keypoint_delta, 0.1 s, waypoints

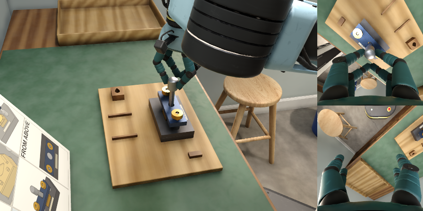R 139 219 935, 0 100 0, -47 0 -88, 112, tips 19 -66 131, 19 66 131, -19 66 131, -19 -66 131. L 59 398 599, 1 100 -2, -85 2 53, 18, tips 18 16 130, 19 -18 131, -19 -5 128, -19 7 128. Camera 1334, 3 63 78, 100 -4 0

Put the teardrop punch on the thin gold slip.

R500500500 L502509499508500495484501510t500488495i500519492m500508496r500491495
